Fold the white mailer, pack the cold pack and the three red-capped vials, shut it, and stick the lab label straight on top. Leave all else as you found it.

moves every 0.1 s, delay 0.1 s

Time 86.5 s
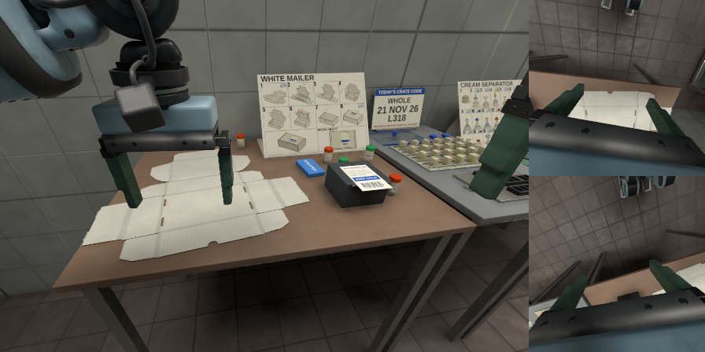C531 R571533292500600499400500494110e622488235 L476548308500600500400500493110e411511271 E496531

hold
R500498500 L500498500
R500494499e499493498 L500494500e500503503
R500489499e498487496 L500488499e501503505
R500484499e498481496 L500484499e502498504
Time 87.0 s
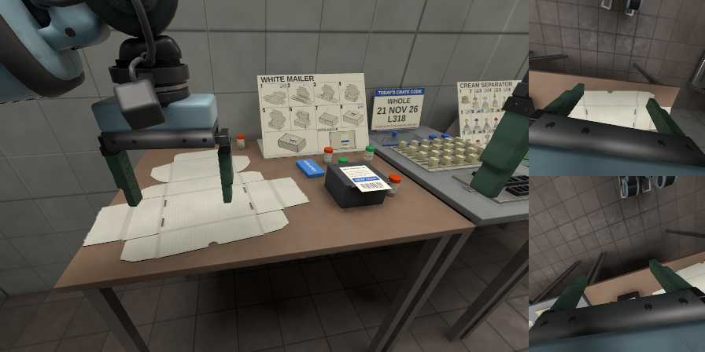C531 R571533292500600499400500494110e622488235 L476547308500600501400500493110e411514273 E496531

R500480500e497478497 L500480500e503492503
R500476500501500500500e497476496 L500476500501500500500e504488501
R500474500e496477496 L500474500e504487501
R500476500e497478497 L500476500e504486500
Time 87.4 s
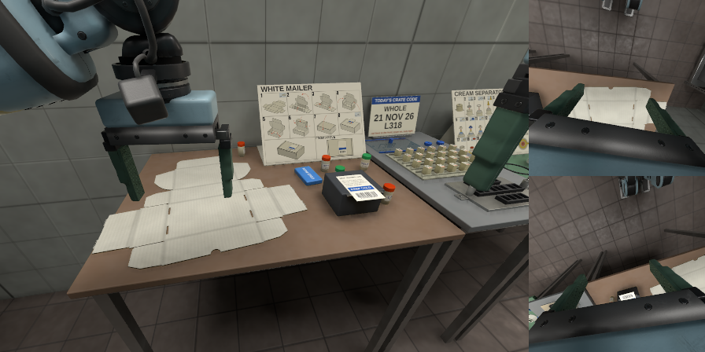C531 R571532295500600500400500494110e620487236 L476546311500600501400500493110e413518276 E496531

R500478500e497478498 L500478500e504485500
R500479500e497478498 L500479500e503485500
R500479500e497478498 L500479500e503484499
R500480500e498479498 L500480500e502483499
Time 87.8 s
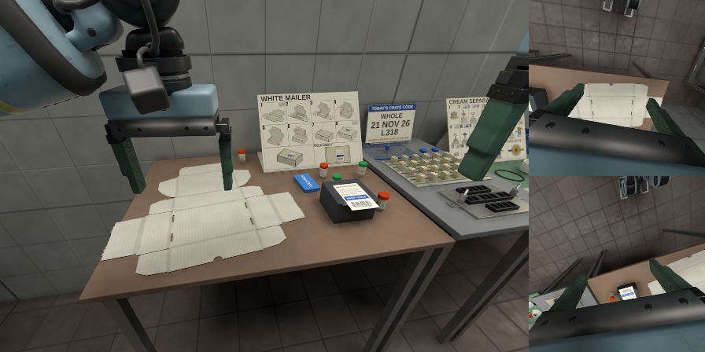C531 R571531297500600500400500494110e619487237 L476545313500600501400500493110e414521279 E496531

R500480500e498479499 L500480500e503483499
R500478500e498479498 L500478500e503482499
R500479500e498479498 L500479500e502483499
R500479500e498479498 L500479500e502482498
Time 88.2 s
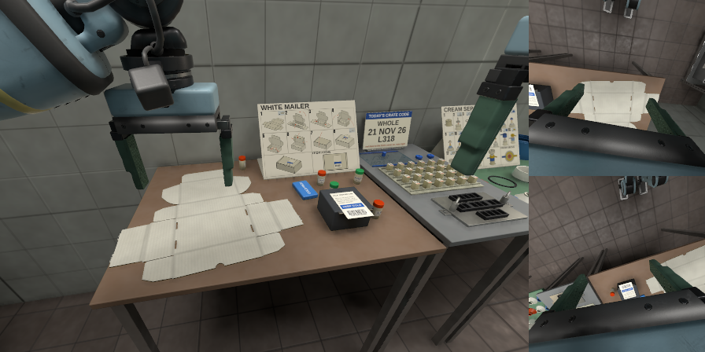C531 R570531299500600500400500494110e618487239 L475545315500600501400500493110e415522281 E496531

R500480500e498479498 L500480500e502482498
R500480500e498479498 L500480500e502483498
R500480500e498479498 L500480500e502482498
R500479500e498478497 L500479500e503481497
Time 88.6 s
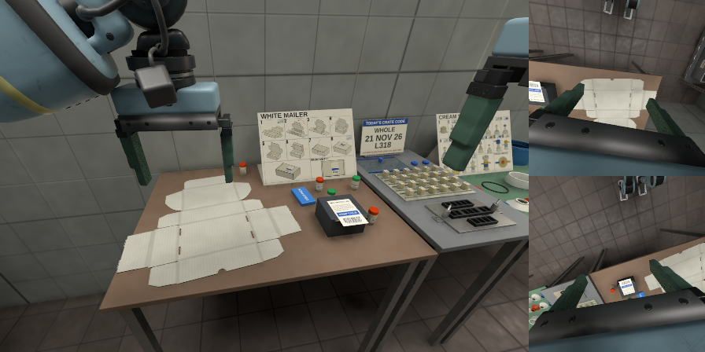C531 R570531302500600500400500494110e616487241 L475546318499600501400500493110e416524283 E496531

R500480499e498478497 L500479500501500500500e502481497
R500480500e498478497 L501481500e502482497
R500481500e498478498 L501481500e503482497
R500481500e498477498 L500481500e503481496
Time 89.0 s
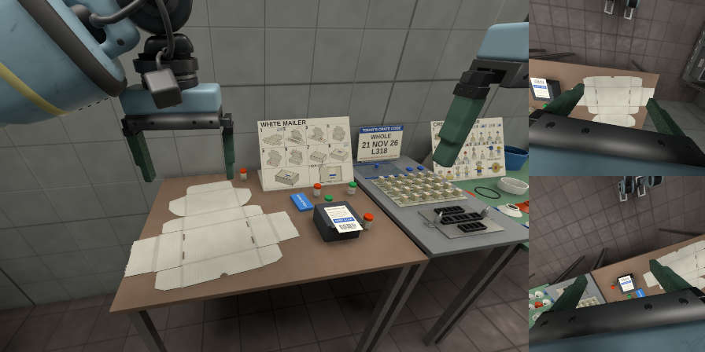C531 R570533306500600500400500494110e615487244 L475547322499600502400500493110e417526285 E496531

R500483501e498477498 L500483501499500500500e502482495
R500488501e498478499 L500489501e502485495
R499495502e499486501 L500495501
R499500502499500500500 L500500501499500500500
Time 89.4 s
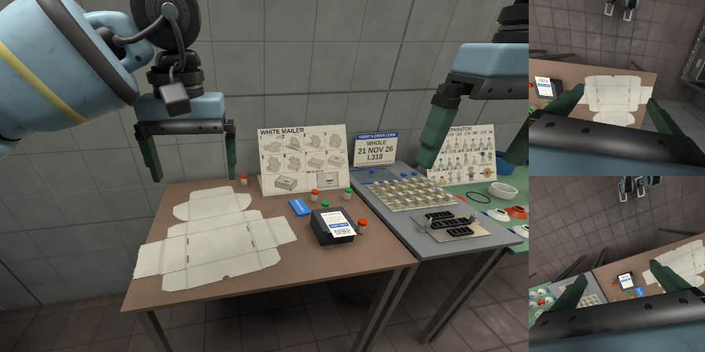C531 R569537312500600500400500494110e614489249 L475551328499600501400500493110e417529289 E496531

L499503501
hold
hold
hold
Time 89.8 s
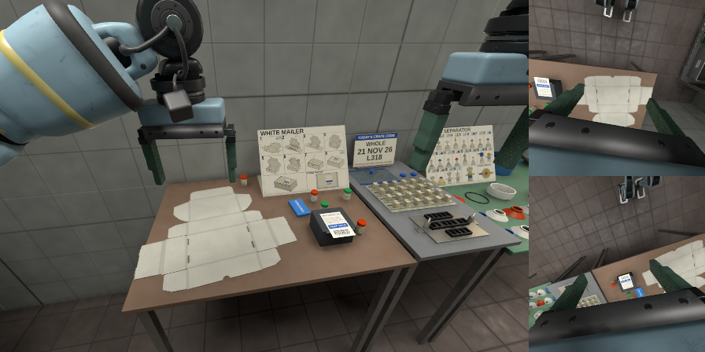C531 R569538312500600499400500494110e614489250 L475552328499600500400499493110e417530289 E496531

B501500500
B507499504
B519497512
B532495521
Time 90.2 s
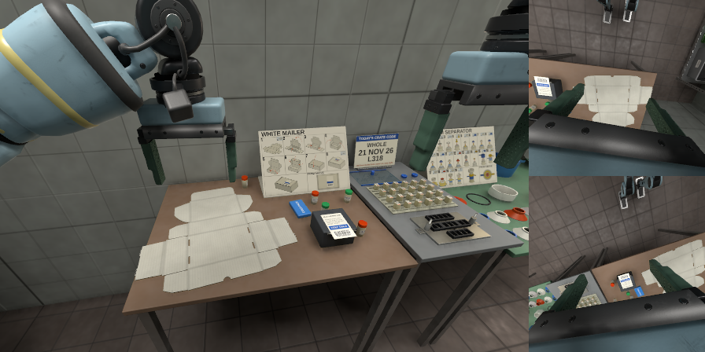C531 R569537312500600499400500494110e614489252 L475552328499600501400499493110e417530290 E496531

R501502506 B545494528
B554494533
B559493536
B561493538
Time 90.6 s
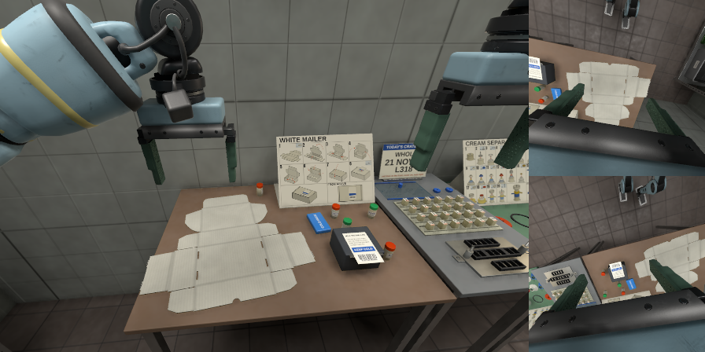C531 R570538312500600499400500494110e614489250 L475552328499600500400499493110e417529289 E496531

B561493538
B557493535
B549494530
B539495524
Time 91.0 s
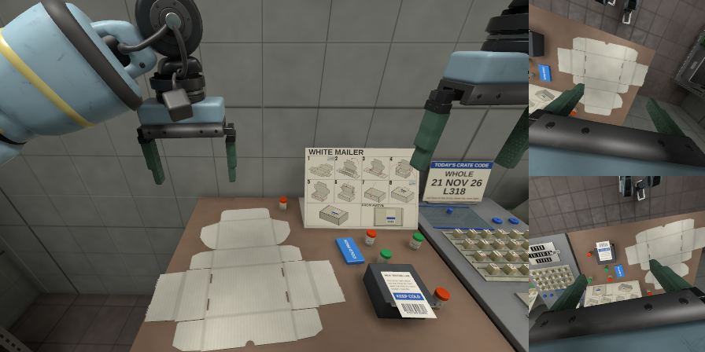C531 R570538312500600499400500494110e614489249 L475552328499600500400499493110e417529288 E496531

B526496517
B513498509
hold
hold
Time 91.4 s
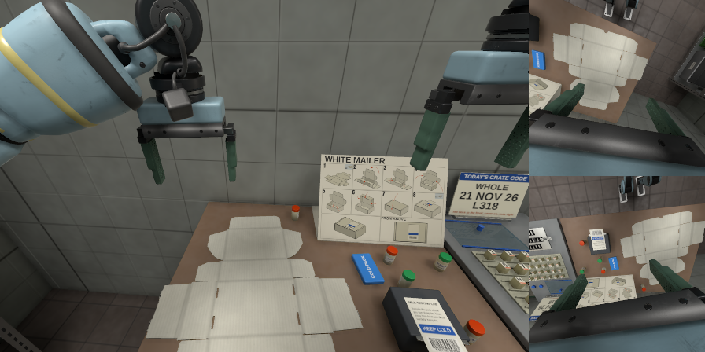C531 R570538312500600499400500494110e614489249 L475552328499600500400499493110e417529288 E496531

hold
hold
hold
hold
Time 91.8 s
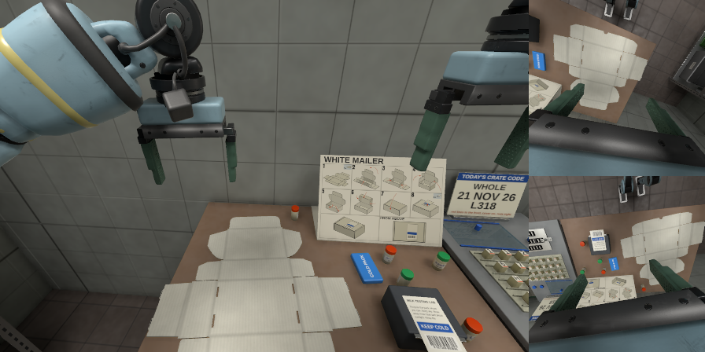C531 R570538312500600499400500494110e614489250 L475552328499600500400499493110e417529289 E496531

hold
hold
R500500500 L500500500
L502501500499500499500
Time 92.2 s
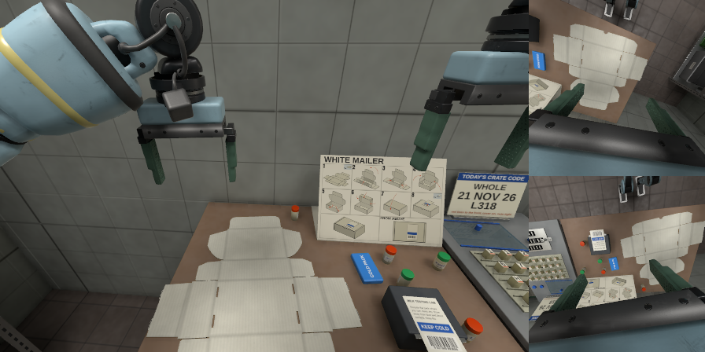C531 R570538312500600499400500494110e614489250 L475552328499600500400499493110e417529289 E496531

L505502499499500497500
L508503497498500496500
L510504496497499494500e498503500
L513505495496499492500e499503501
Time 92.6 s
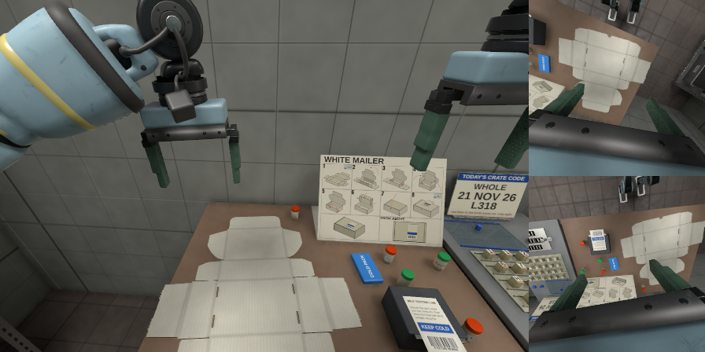C531 R570538312500600499400500494110e614489250 L478553327506600497400506492110e417531289 E496531

L516505494495499490500e498505501
L520505493493498488500e498507501
L522504491492497487500e499508502
L524502490491497486500e499510502
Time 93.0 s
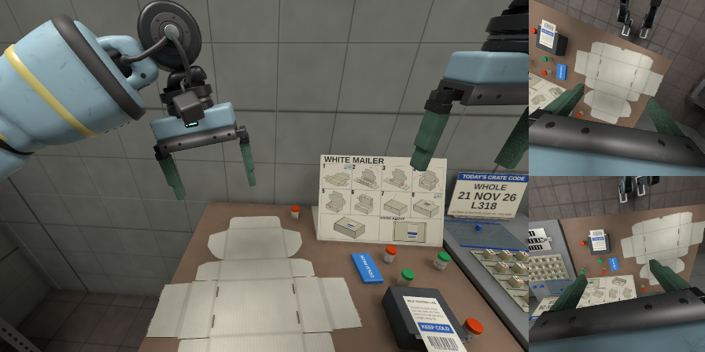C531 R570538312500600499400500494110e614489250 L486556324523597488403521488110e417533290 E496531

L526500489490496484500e498510502
L529497488488495482500e497511501
L530494487485494481500e497512501
L531490487483493480500e497513501
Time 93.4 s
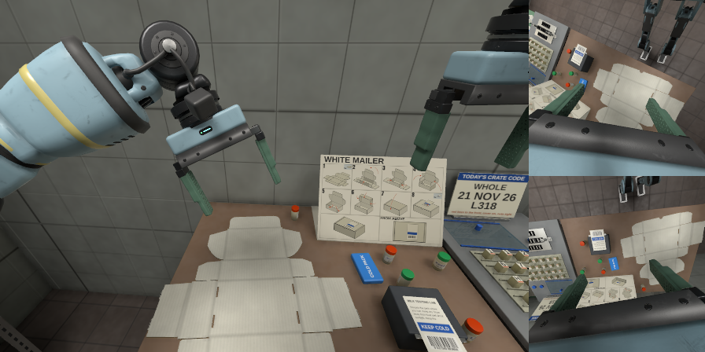C531 R570538312500600499400500494110e614489250 L499555319548584475413542475110e416538290 E496531

L530486489482491479500e496515501
L529480491481490479500e496515501
L527476493480490479500e497515501
L525473497479489478500e495516500
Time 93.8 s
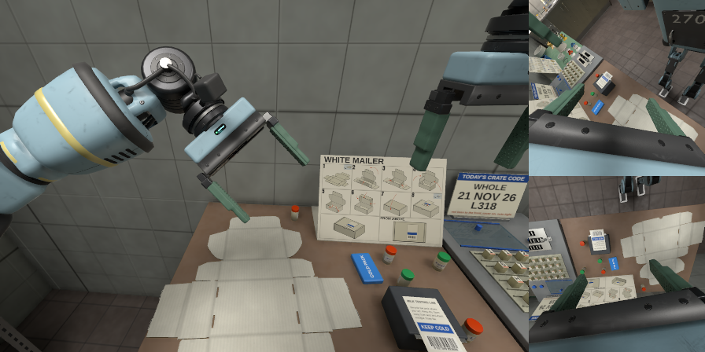C531 R570538312500600499400500494110e614489250 L512547315575556464434556450110e414544291 E496531

L522467502478488478500e495514499
L518467507478488479500e496515499
L514466510479488480500e496514499
L510467514480487481500e495513499
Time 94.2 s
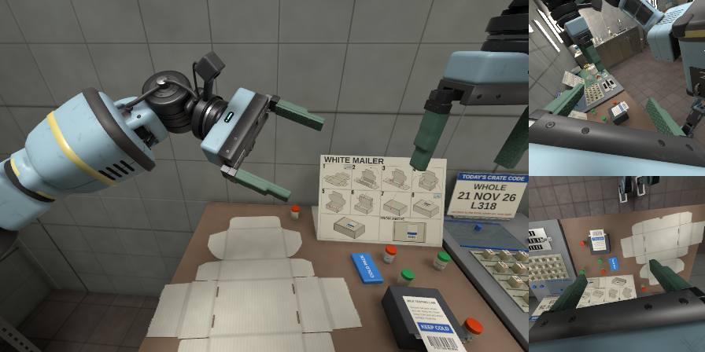C531 R570538312500600499400500494110e614489250 L520533318593517468464552423110e412550290 E496531

L507468518481486481500e494512498
L504468520483486482500e495510498
L500470522485485483500e495509498
L497473523486484484500e494509497
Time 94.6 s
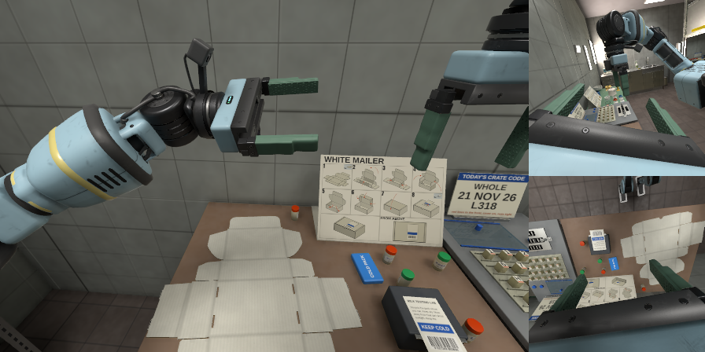C531 R570538312500600499400500494110e614489250 L522519326598484488494535407110e410554289 E496531

L494475523487484486500e494508497
L491477524488483487500e495507497
L488481524488483487500e494507497
L485484523488483488500
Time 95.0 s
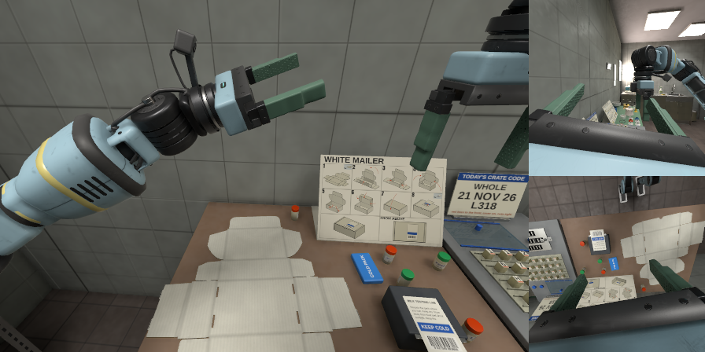C531 R570538312500600499400500494110e614489250 L518509336592465517524516404110e408557288 E496531

L483489524487483490500
L480491523487482490500
L477497522486482491500
L476502521485483492500e494507496
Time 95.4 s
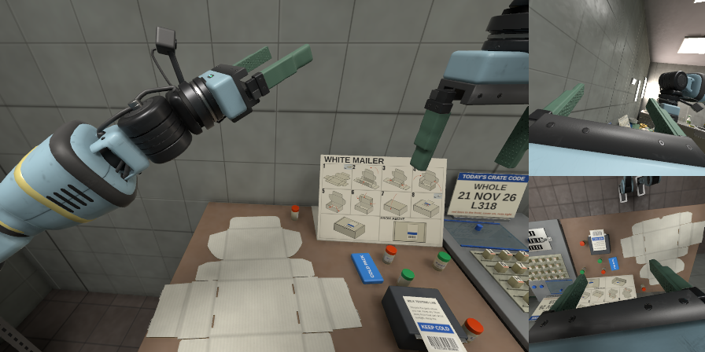C531 R570538312500600499400500494110e614489250 L509505346578459548549492413110e405559287 E496531

L474506521484483493500
L473514522482483493500
L472521522480484493500e496509497
L472530522477485493500e498511498
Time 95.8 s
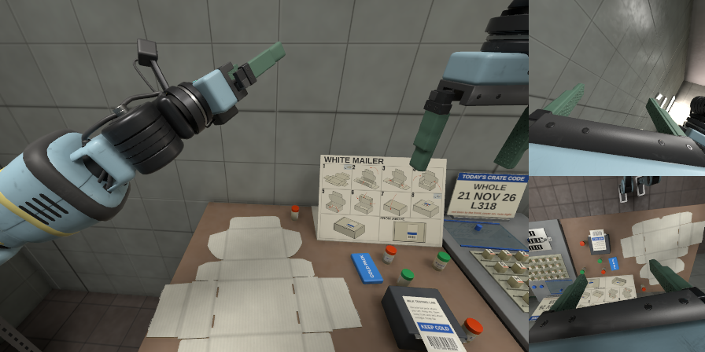C531 R570538312500600499400500494110e614489250 L497511355558467575566465434110e403562285 E496531

L471540522473486492500e498510497
L472552522469486491500e498510497
L472565521464487490500e500510498
L475581519458487488500e501513498
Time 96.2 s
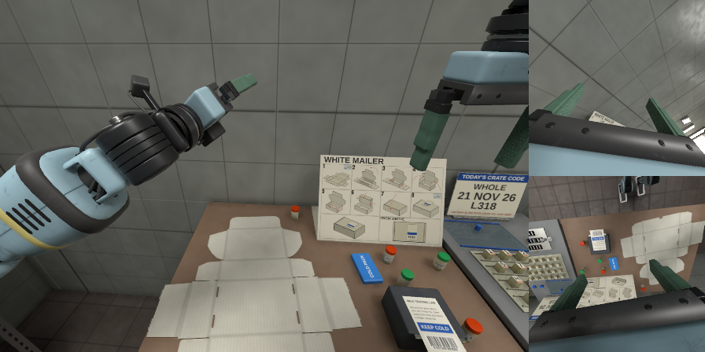C531 R570538312500600499400500494110e614489250 L485533364538501592568432472110e402567284 E496531

L478585512457487487500e503513499
L484586502458488486500e504514499
L488583494459489487500e504515499
L492574488462489487500e505512499
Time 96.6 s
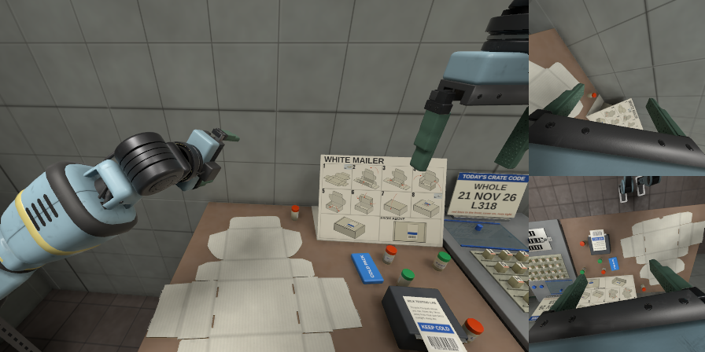C531 R570537312500600499400500494110e614489250 L477570366527551582552421532110e403573283 E496531

L495567484464489488500e506512499
L497561480465489489500e506512499
L499554477467490489500e505511498
L501547476470490490500e505511498
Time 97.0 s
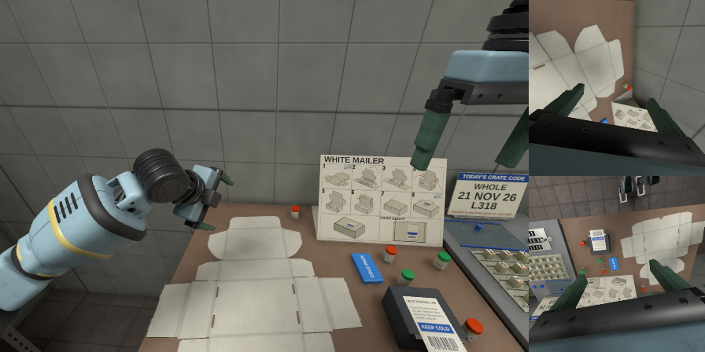C531 R570538312500600499400500494110e614489250 L476597357528581551529442576110e405579282 E496531

L502540476473491491500e505510498
L503536476474492492500e505510498
L503529478476492493500e504509499
L504525479478492493500e504509499
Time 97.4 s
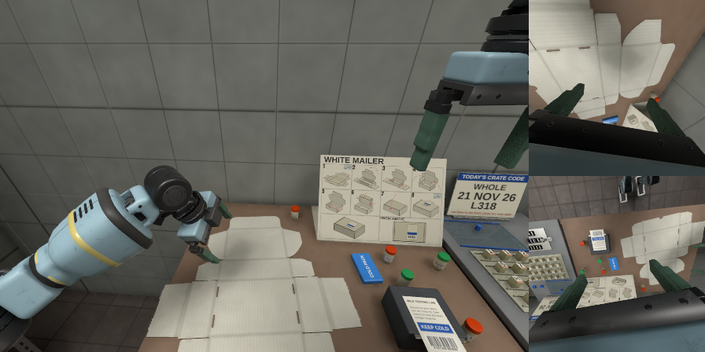C531 R570538312500600499400500494110e614489250 L477613347534592521512474596110e407584282 E496531

L504521480480493494500e504508498
L504516482482494495500e504506498
L504514484485495495500e503506498
L503512487486495496500e502506498
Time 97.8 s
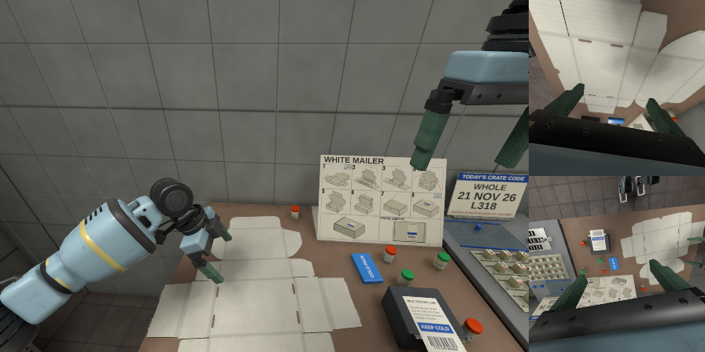C531 R570538312500600499400500494110e614489250 L479621339541591500501500600110e409587281 E496531

L502508489488496497500e502504499
L503506491491497497500
L502504493493497498500
L501504495495498499500
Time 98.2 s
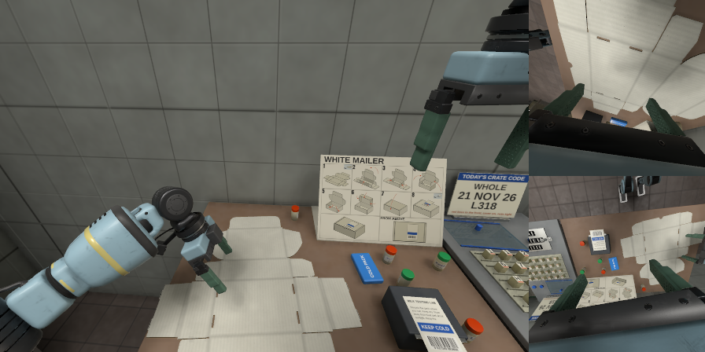C531 R570538312500600499400500494110e614489250 L480624335546588489495515599110e410589280 E496531

L501502497497499499500
hold
L500500500
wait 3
R503500500
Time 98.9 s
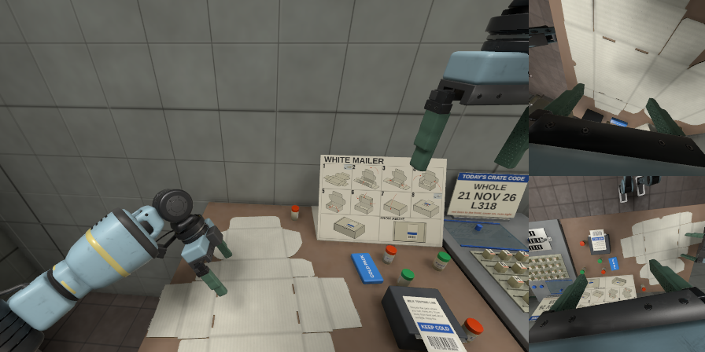C531 R570538312500600499400500494110e614489250 L480625334547588487495518598110e410589280 E496531

R509501500501499501500
R517502500502498501500e511505491
R523503500503498501500e514506487
R528504499503497502500e518509485
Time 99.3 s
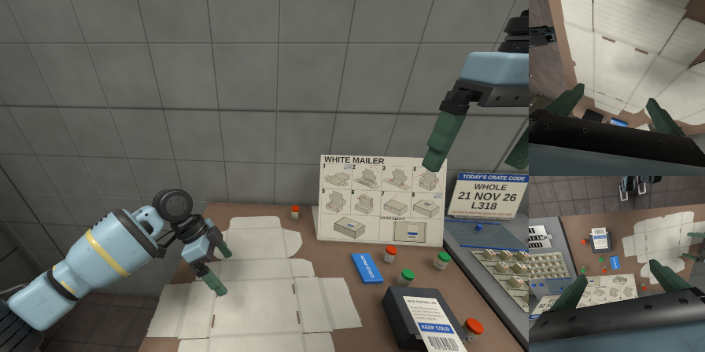C531 R576538312499600502400499491110e618491247 L480624334547588487495518598110e410589280 E496531

R533506498504496503500e523513483
R536510497504495503500e526517481
R538515496505494503500e527521480
R538519495505492503500e528526479
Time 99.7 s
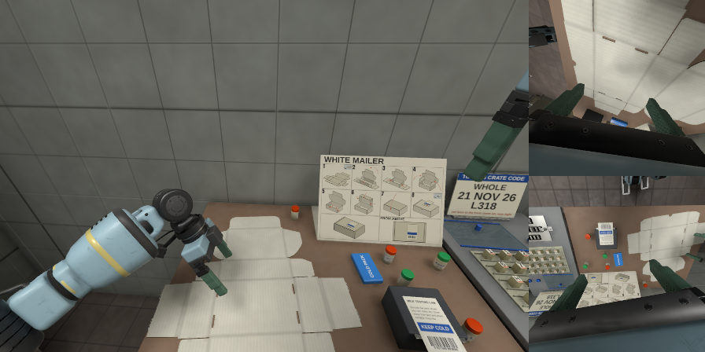C531 R589542311494600507401495485110e626496241 L480625334547588487495518598110e410589280 E496531

R535524494505490504500e528531480
R531529494505488504500e528536482
R524533495506486505500e526540485
R516537497506484505500e524544488
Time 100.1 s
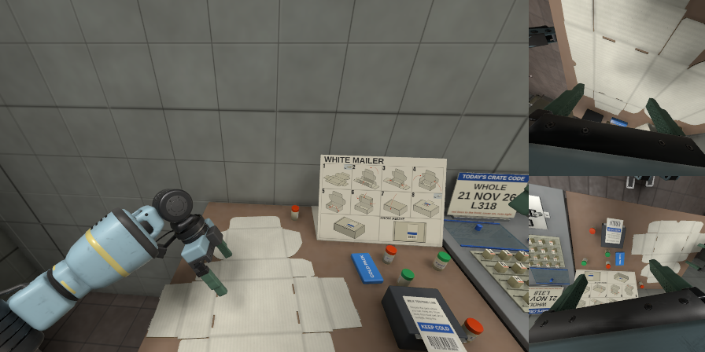C531 R604555309484598514407490465110e642514230 L480624334547588487495517598110e410589280 E496531

R508540498506481505500e521547493
R499540501507479505500e517548497
R489540503508478505500e513549502
R479538504509477505500e509550507
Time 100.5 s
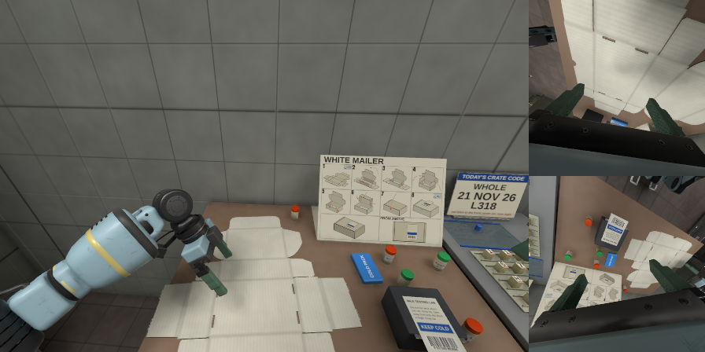C531 R604573309471594517423488437110e649535229 L480625334546588487495518598110e410589280 E496531

R471534506510475504500e505547513
R464531507511475504500e501545517 Le500499500
R460526507512475504500e497542520
R456520506512475503500e494537523
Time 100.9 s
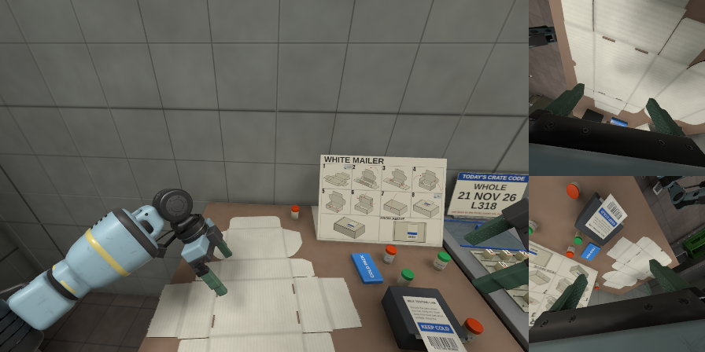C531 R589586311458588519453496412110e650555236 L480624334546588487495517598110e410589280 E496531

R456516504512476502500e492532523
R457510504512478502500e491526522
R460508502511480502500e490522521
R464504501510483502500e491518518
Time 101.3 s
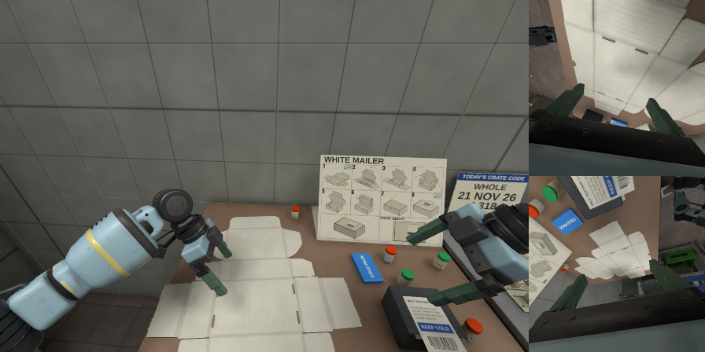C531 R572591313449584518482510402110e647566244 L480625334546588487495518598110e410589280 E496531

R469503500509485501500e491514517
R475502499507488501500e493510514
R481500499505492501500e495506510
R489500499503495501500
